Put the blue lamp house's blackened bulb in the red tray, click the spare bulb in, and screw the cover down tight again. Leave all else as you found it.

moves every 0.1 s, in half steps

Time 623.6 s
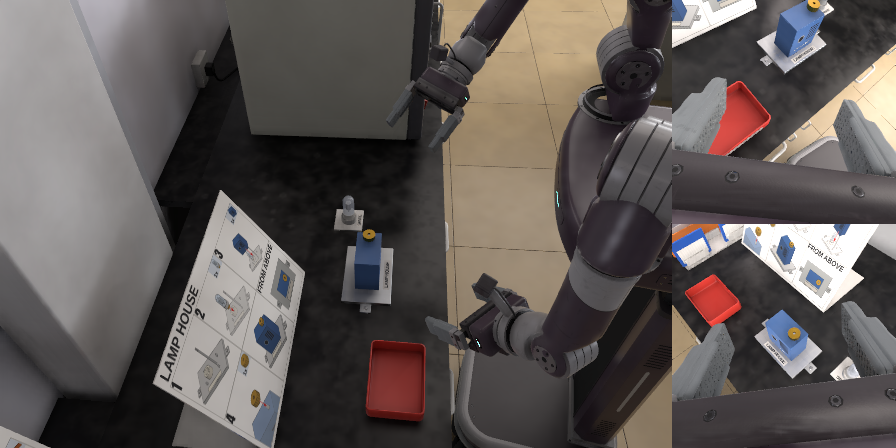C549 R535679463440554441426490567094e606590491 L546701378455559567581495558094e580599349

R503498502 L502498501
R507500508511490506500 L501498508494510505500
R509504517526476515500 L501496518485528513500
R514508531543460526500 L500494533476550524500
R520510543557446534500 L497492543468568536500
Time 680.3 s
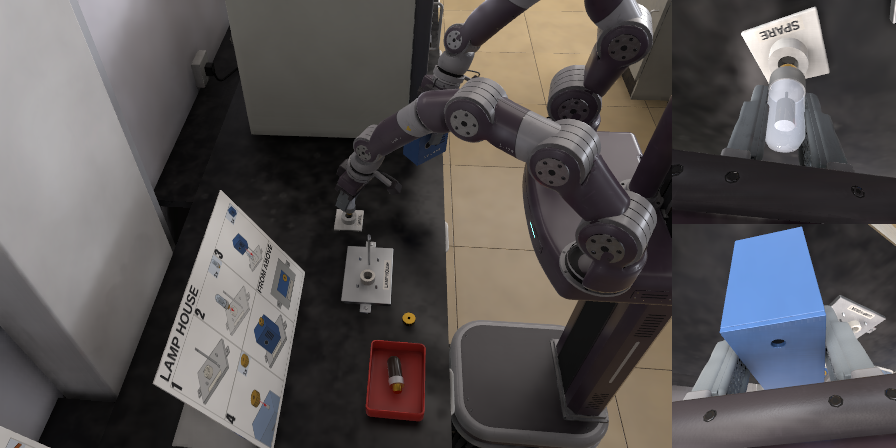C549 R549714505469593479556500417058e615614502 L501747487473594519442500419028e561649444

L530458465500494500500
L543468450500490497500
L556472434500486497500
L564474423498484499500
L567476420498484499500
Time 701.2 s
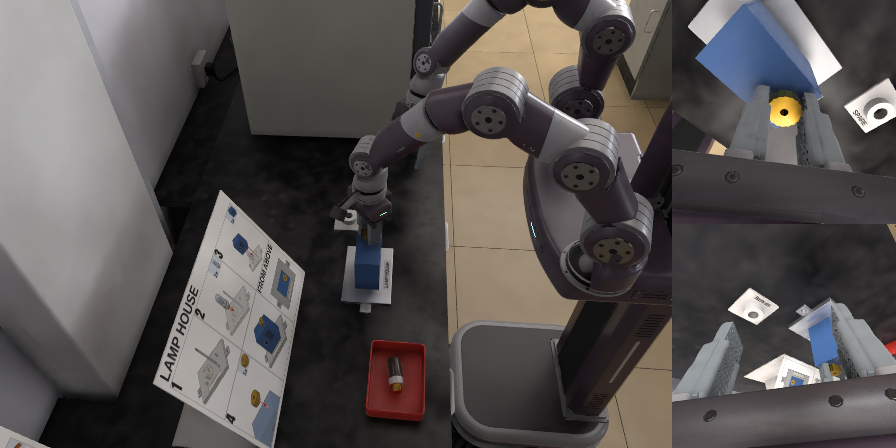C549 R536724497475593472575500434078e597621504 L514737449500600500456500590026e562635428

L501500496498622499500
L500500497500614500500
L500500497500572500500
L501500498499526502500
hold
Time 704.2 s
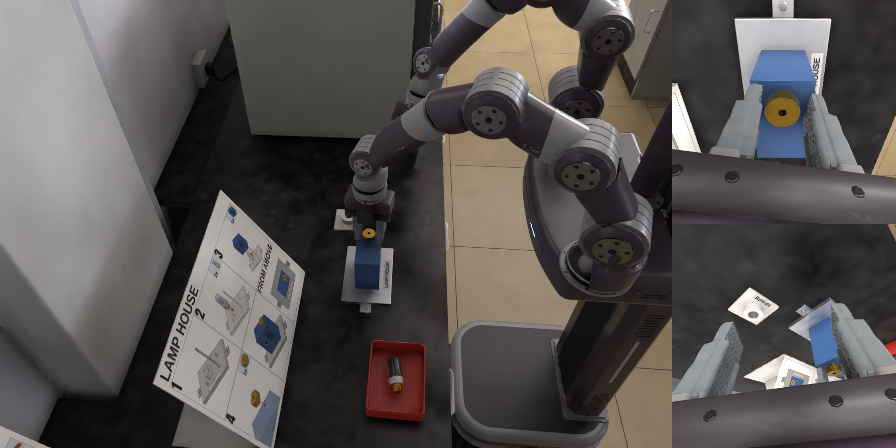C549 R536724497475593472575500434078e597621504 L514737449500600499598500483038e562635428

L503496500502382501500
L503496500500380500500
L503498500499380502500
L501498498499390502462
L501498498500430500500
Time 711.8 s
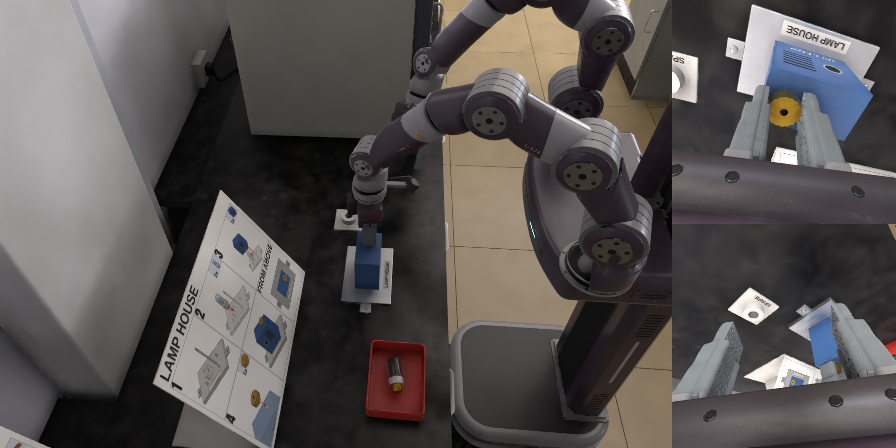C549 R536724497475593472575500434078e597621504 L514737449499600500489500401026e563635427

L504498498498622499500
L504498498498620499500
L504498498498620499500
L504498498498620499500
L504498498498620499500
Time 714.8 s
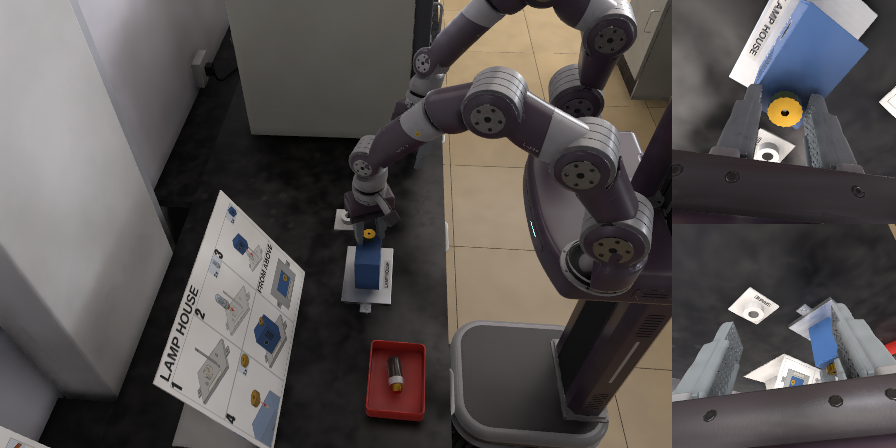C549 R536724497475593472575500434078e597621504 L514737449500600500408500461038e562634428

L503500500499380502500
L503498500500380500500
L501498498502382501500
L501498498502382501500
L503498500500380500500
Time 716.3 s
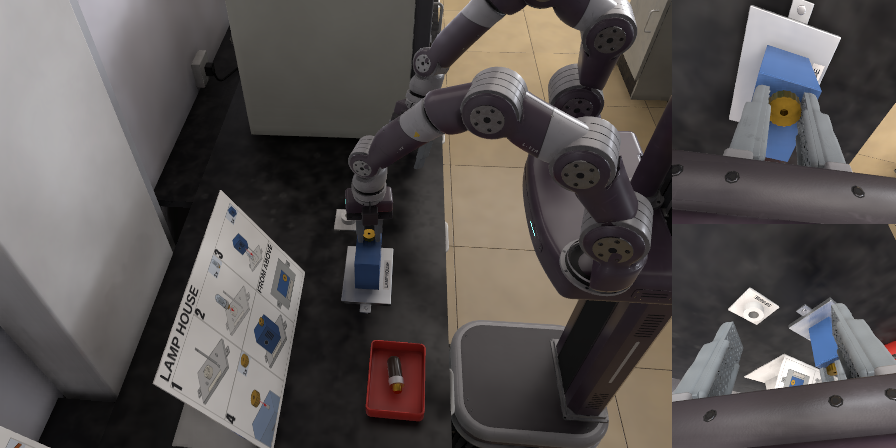C549 R536724497475593472575500434078e597621504 L514737449500600500600500502026e562635428

L504498498500550500500
L504498498500596500500
L504498498500618500500
L504498498500622500500
L504498498500624500500
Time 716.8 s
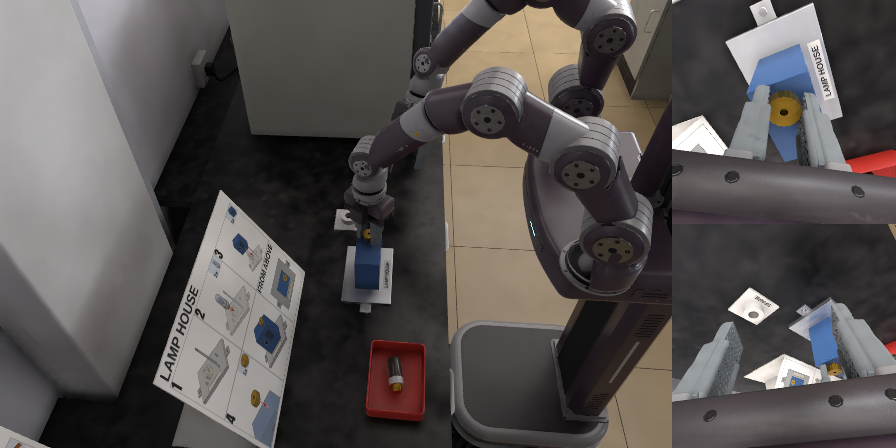C549 R536724497475593472575500434078e597621504 L514737449500600500571500430026e562635428

L504498498498624499500
L504498498498622499500
L504498498498622499500
L504498498498624499500
L504498498498624499500
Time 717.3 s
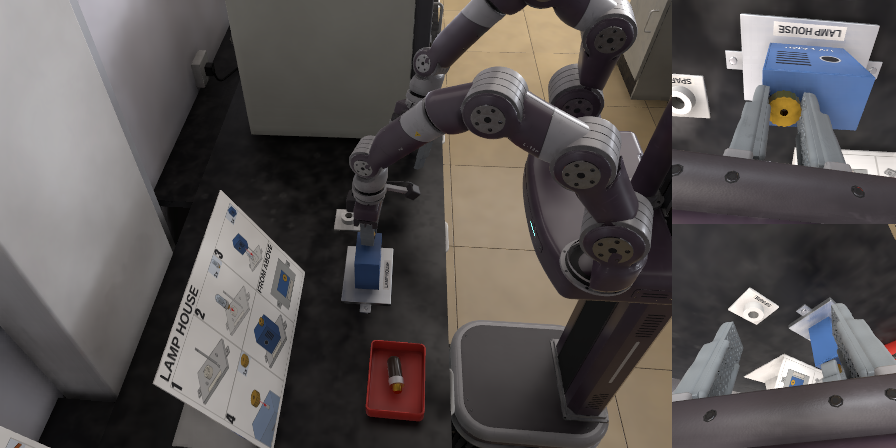C549 R536724497475593472575500434078e597621504 L514737449499600500468500405026e562635428

L504498498498622499500
L504498498498622499500
L504498498498624499500
L504498498498624499500
L504498498500622500500
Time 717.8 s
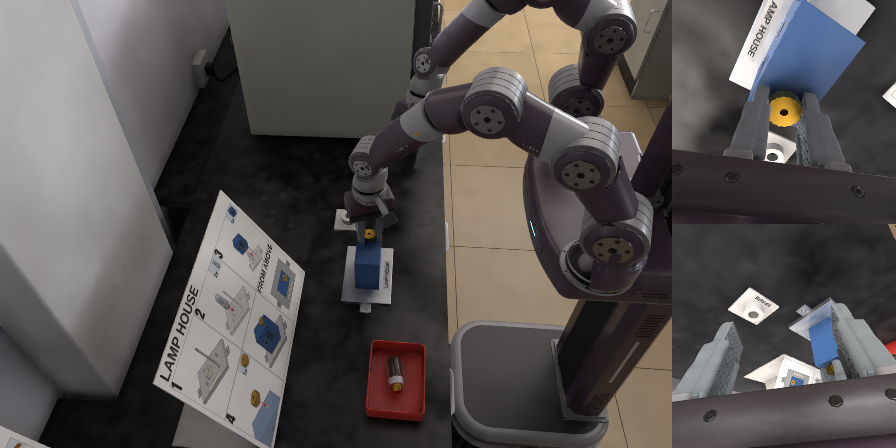C549 R536724497475593472575500434078e597621504 L514737449500600500401500488026e562635428

L504498498500622500500
L504498498498624499500
L504498498498624499500
L504498498500622497500
L504498498500622497500
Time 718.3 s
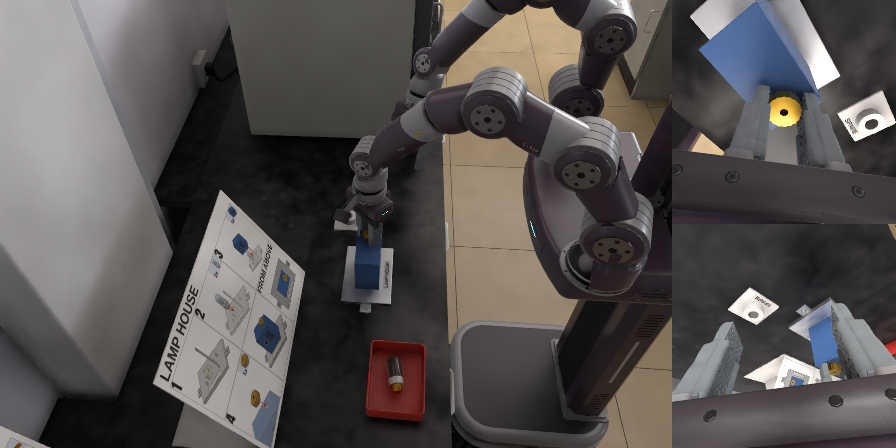C549 R536724497475593472575500434078e597621504 L514737449500600500446500584026e562635428

L504498498498624499500
L504498498500616500500
L504498498500572500500
L504498498498528499500
hold
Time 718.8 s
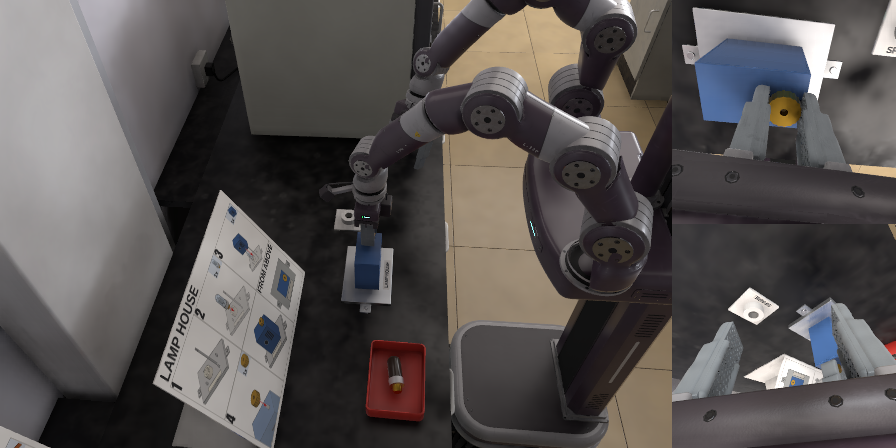C549 R536724497475593472575500434078e597621504 L514737449500600500519500598026e562635428

hold
L504498498500496500512
L504498498500482500500
L503498500500444500500
L501498498500404500500
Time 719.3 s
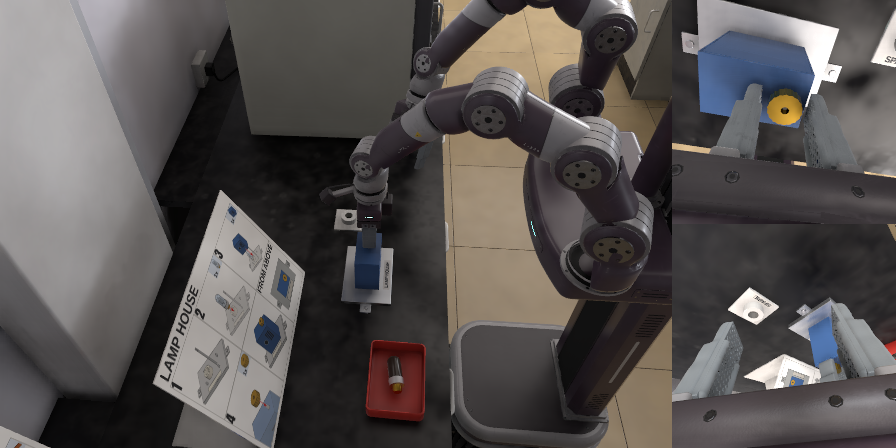C549 R536724497475593472575500434078e597621504 L514737449500600500500500600038e562635428

L501498498500384500500
L501498498500380500500
L500498500499380502500
L501498498499380502500
L503498500500382500500
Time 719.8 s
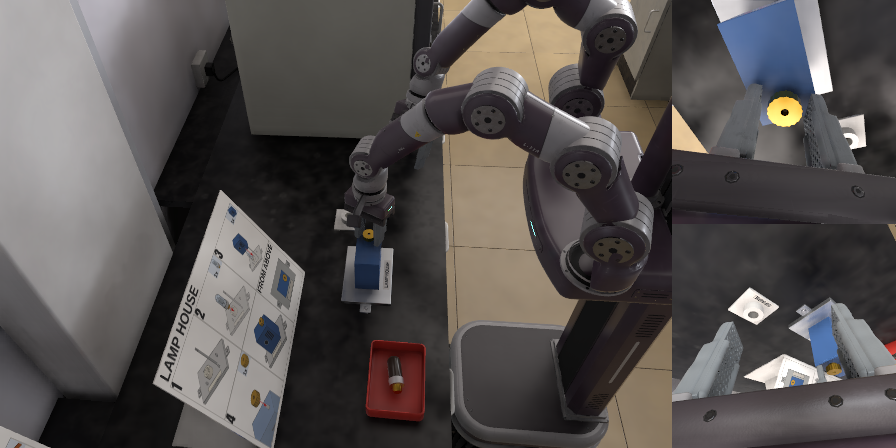C549 R536724497475593472575500434078e597621504 L514737449500600499411500545038e562635428

L503498500500380500500
L501498498500380500500
L501498498500380500500
L501498498500380500500
L503498500500380500500
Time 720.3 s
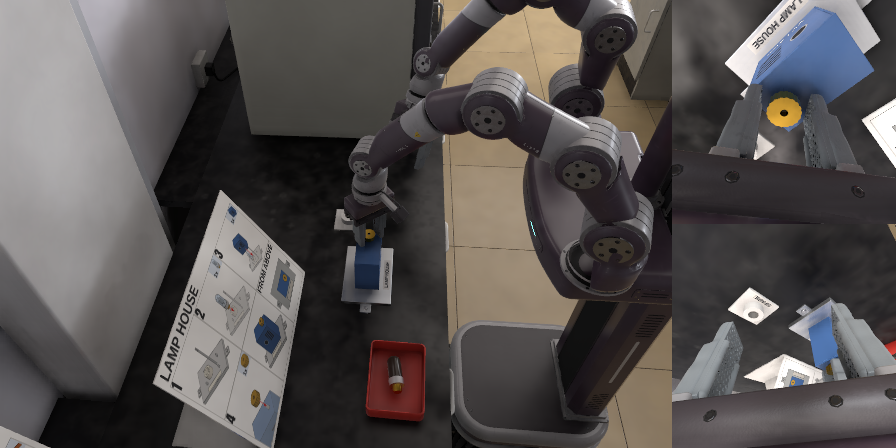C549 R536724497475593472575500434078e597621504 L514737449500600500420500440038e562635428

L503500500499380502500
L503500500499380502500
L501498498502382501500
L501498498502382501500
L501498498500380500500
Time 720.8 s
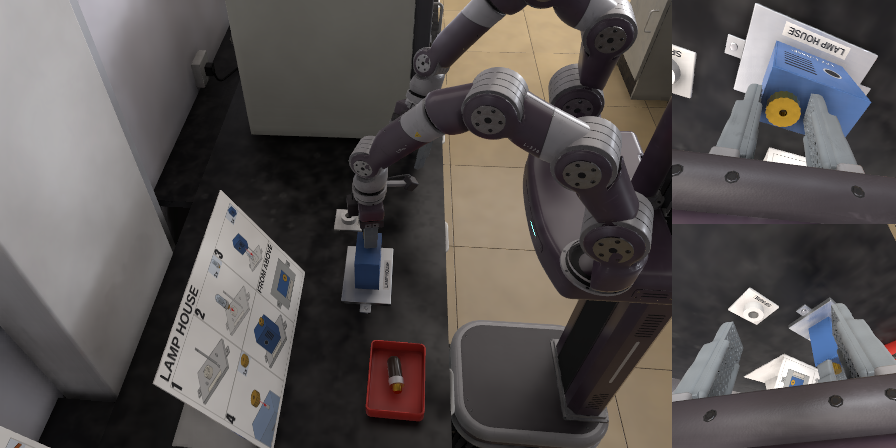C549 R536724497475593472575500434078e597621504 L514737449500600500508500400038e562635428

L503498500500380500500
L503498500499380502500
L503498500499380502500
L501498498502380501500
L501498498502380501500
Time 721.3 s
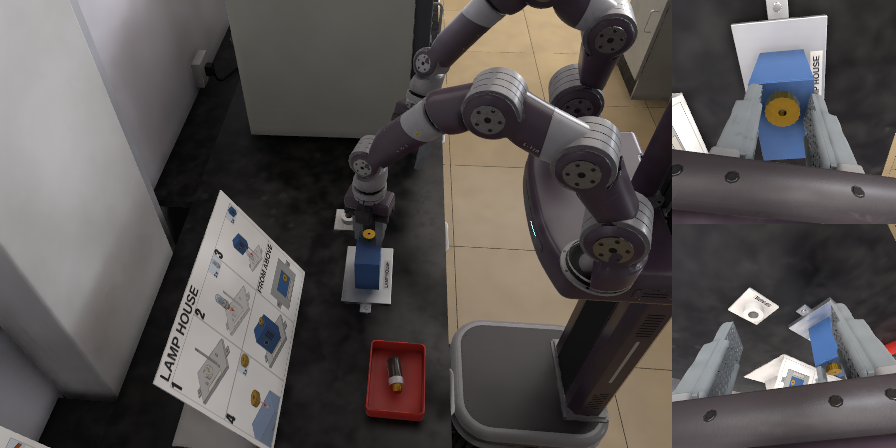C549 R536724497475593472575500434078e597621504 L514737449500600500597500474038e562635428

L501498498499380502500
L503498500499380502500
L503498500502380501500
L501498498502390501462
L501498498500430500500
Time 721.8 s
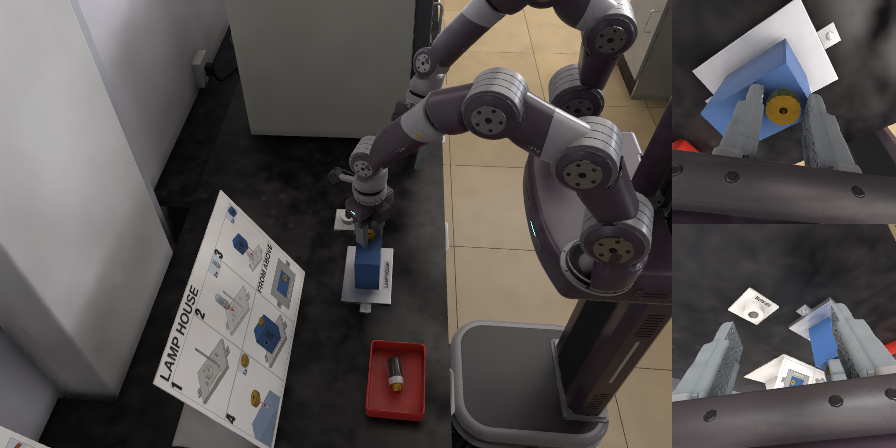C549 R536724497475593472575500434078e597621504 L514737449500600500568500574026e562635427

hold
hold
L503498500500508500500
L503500500500550500500
L503500500500596500500
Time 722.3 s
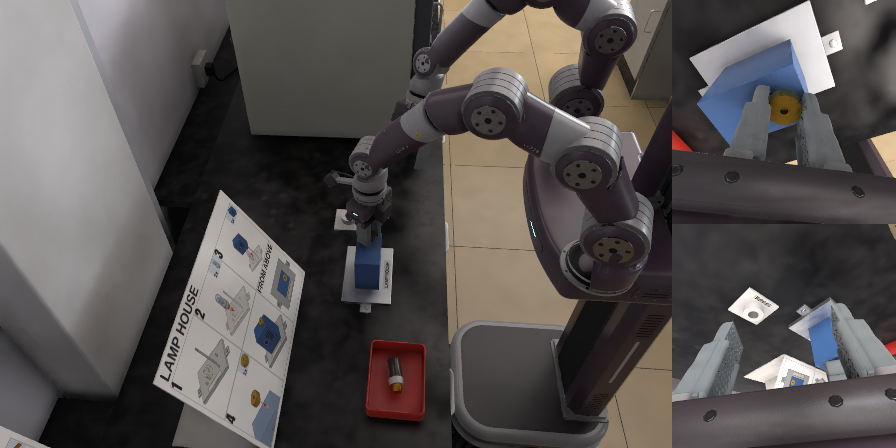C549 R536724497475593472575500434078e597621504 L514737449500600500564500577026e562635427

L503500500500616500500
L503500500500620500500
L503500500500620500500
L503500500500620500500
L504500501500620500500
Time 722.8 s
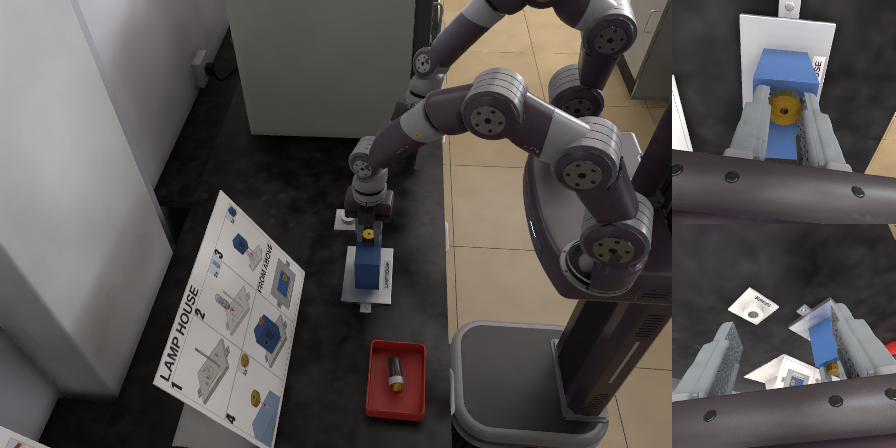C549 R536724497475593472575500434078e597621504 L514737449500600500598500480026e562635427

L504500501498620499500
L504500501498620499500
L506500499498620499500
L506500499500620497500
L506500499500620497500
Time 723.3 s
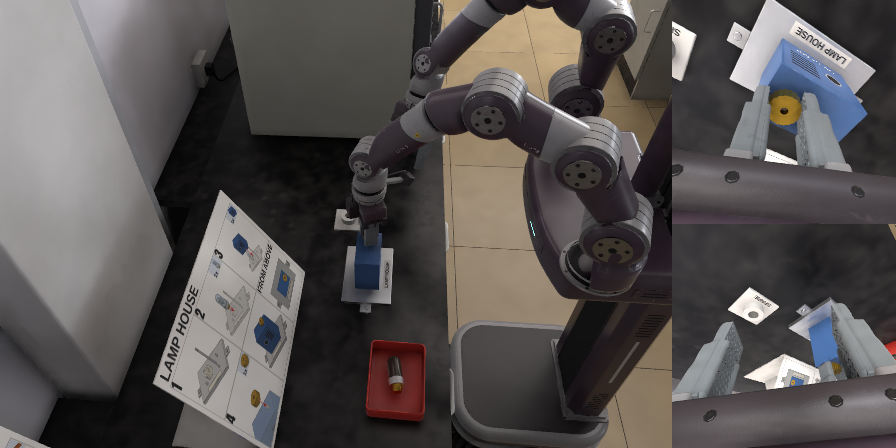C549 R536724497475593472575500434078e597621504 L513737449499600500514500401026e562635428

L506500499498622499500
L506500499498622499500
L505500496498620499500
L505500496498612499500
L505500496498570499500
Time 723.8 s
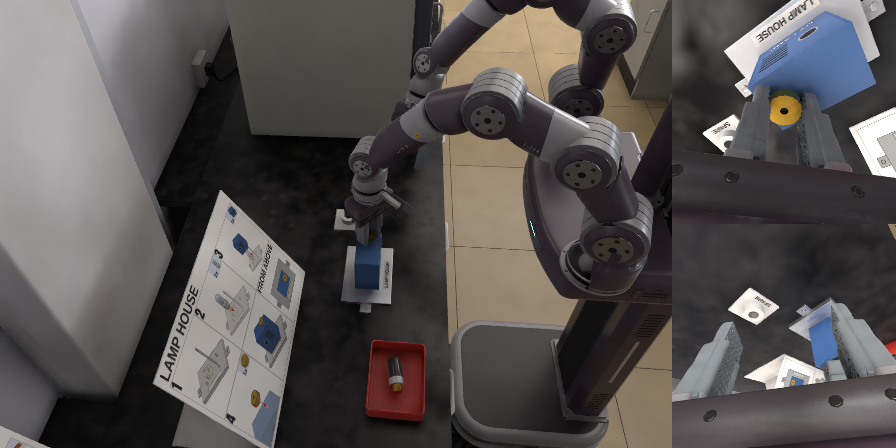C549 R536724497475593472575500434078e597621504 L513737449500600500418500443026e562635428

L505500496498526499500
hold
hold
L505498496498516499500
L505498496498534499500
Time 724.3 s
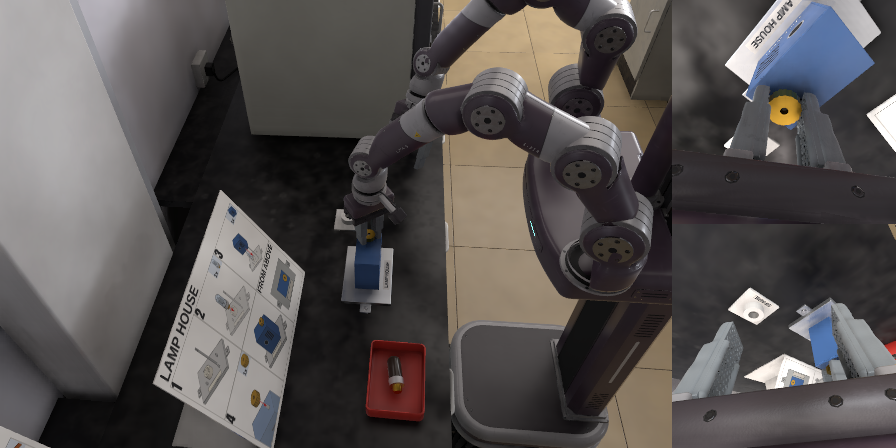C549 R536724497475593472575500434078e597621504 L514737449500600500410500457026e562635428

L505498496498542499500
L505498496498544499500
L505498496498544499500
L504498495498542499500
L504498495498542499500
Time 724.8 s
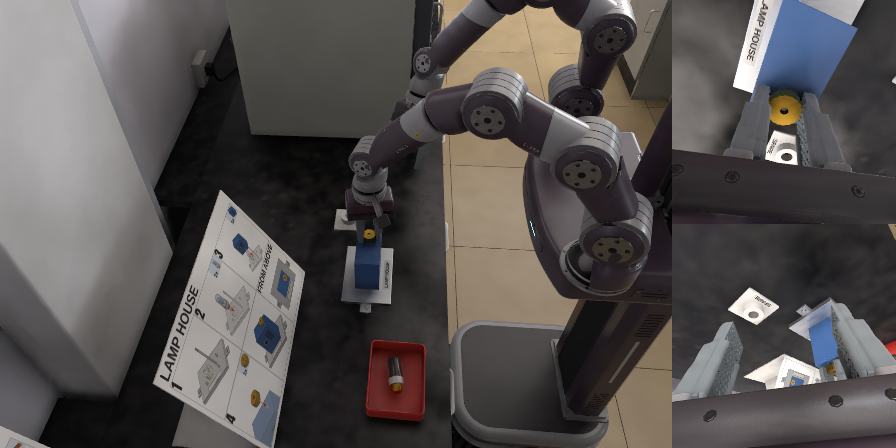C549 R536724497475593472575500434078e597621504 L514737449500600500400500496026e562635428

L504498495498542499500
L504498495498542499500
L504498495498544499500
L502498497498544499500
L502498497498544499500
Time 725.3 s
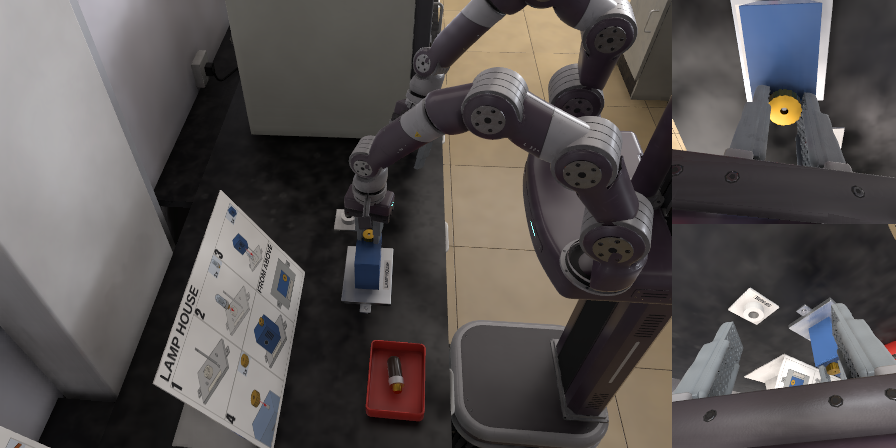C549 R536724497475593472575500434078e597621504 L514737449500600500406500535026e562635428

L502498497500544500500
L502498497500542500500
L502498497498532499500
L501498498500496500500
hold
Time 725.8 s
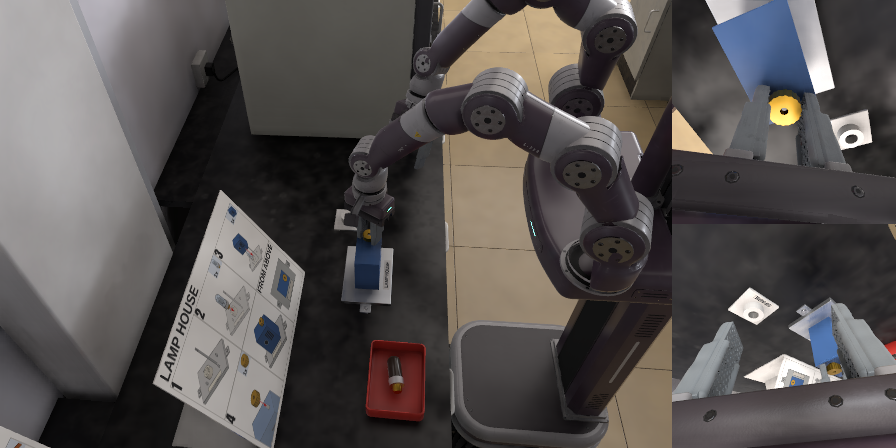C549 R536724497475593472575500434078e597621504 L514737449500600500420500560026e562635428

hold
hold
hold
L501498498500496500524
hold
hold
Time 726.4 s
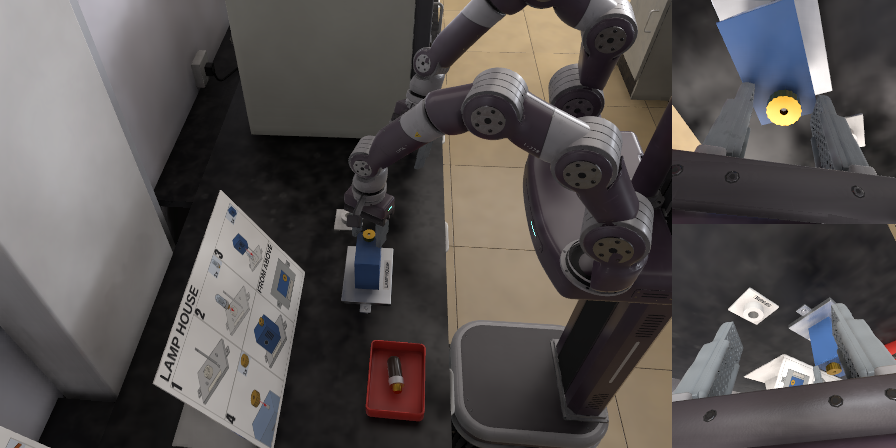C549 R536724497475593472575500434078e597621504 L514737449500600500416500554050e562635428

hold
hold
hold
L503476500
L504456498
L507450490500496503500
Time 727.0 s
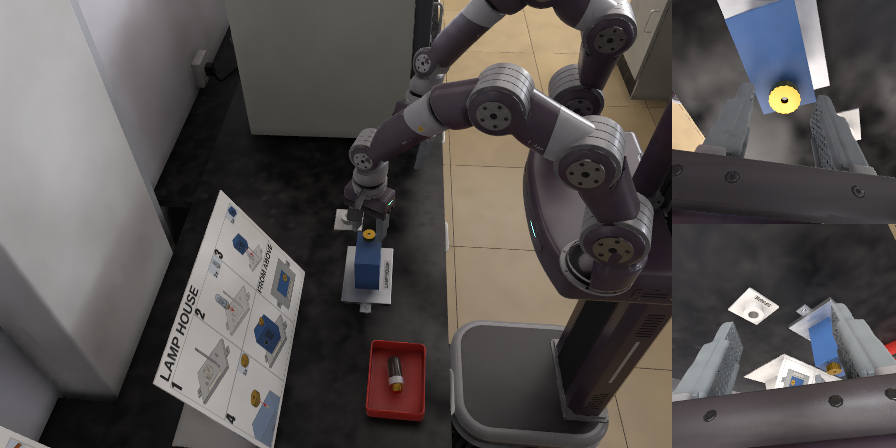C549 R536724497475593472575500434078e597621504 L514731449499600500416499554050e564632427

L513456483502490504540
L524468468504480505540
L533476454505470509529
L542478436507460513500
L550476425509452515500
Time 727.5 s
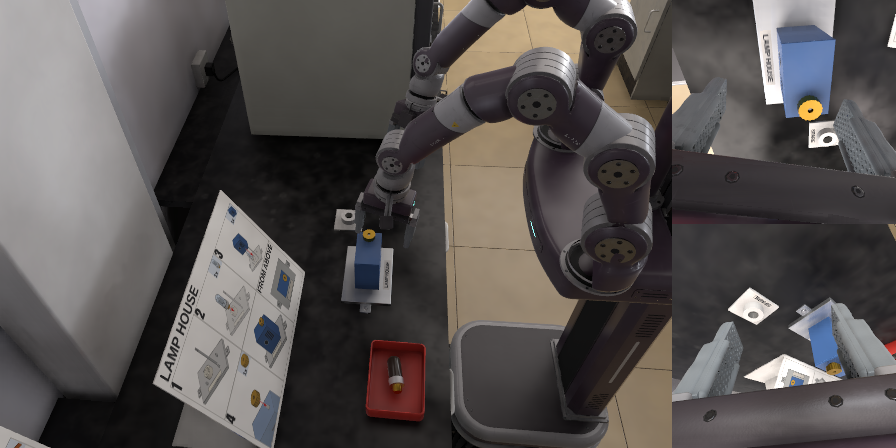C549 R536724497476593472575500434078e597621504 L522724437489599504405489529094e575622419

L555476422511448516500
L555476422509446515500
L549480429507450513500
L541482441507458510500
Re500502500 L529486456507470508500e536480482
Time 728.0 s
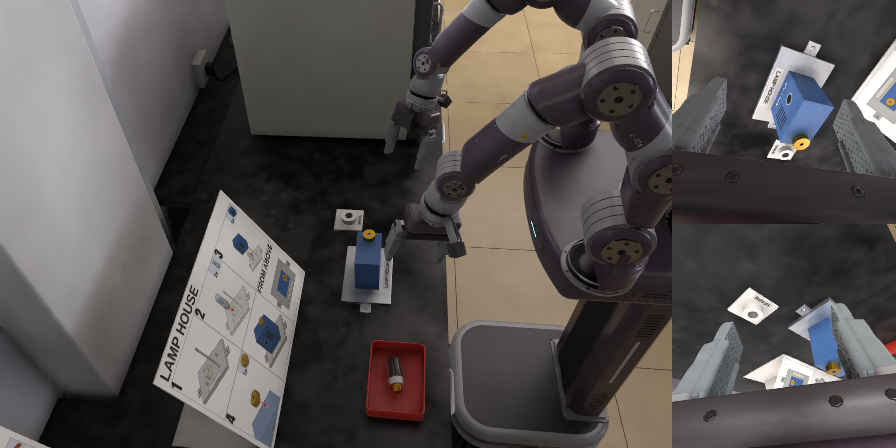C549 R536724497476593472575500434078e597621504 L535719419474597505404475485094e594613408

L518492471504480505500
L509496485500488503500
hold
L503498500498500499500
hold
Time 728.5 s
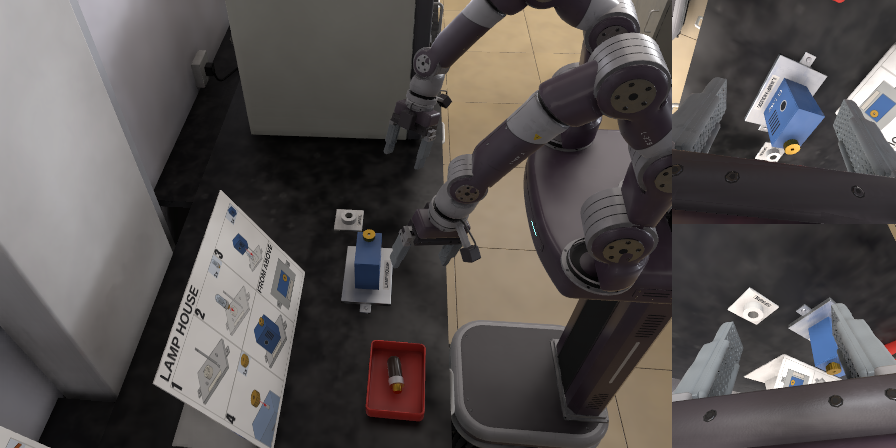C549 R536724497475593472575500434078e597621504 L536718416472596504406474478094e597611407

hold
hold
hold
hold
hold
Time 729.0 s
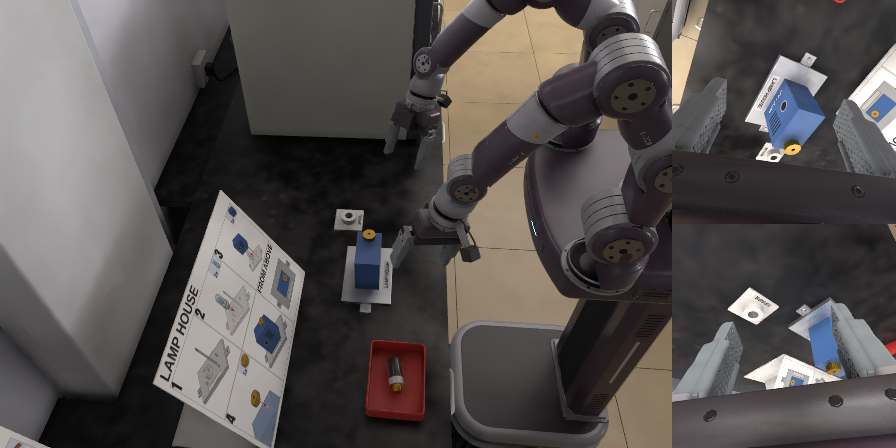C549 R536724497475593472575500434078e597621504 L536718416473596504406474478094e597611407

hold
hold
hold
hold
hold
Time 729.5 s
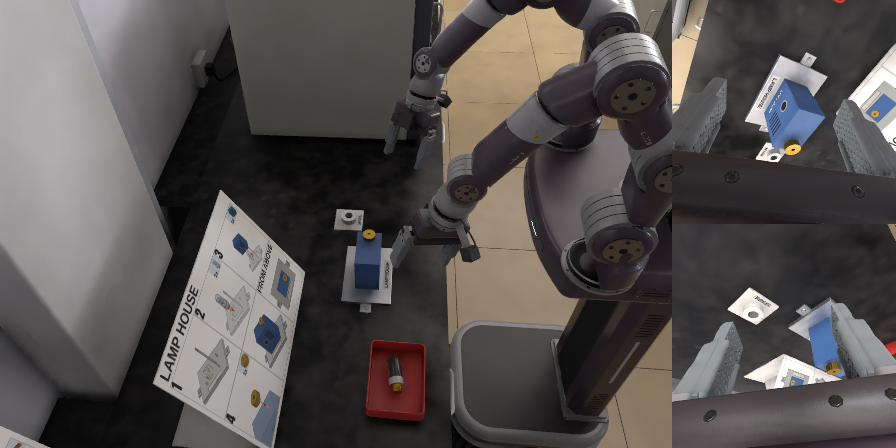C549 R536724497475593472575500434078e597621504 L536718416473596504406474478094e597611407

done
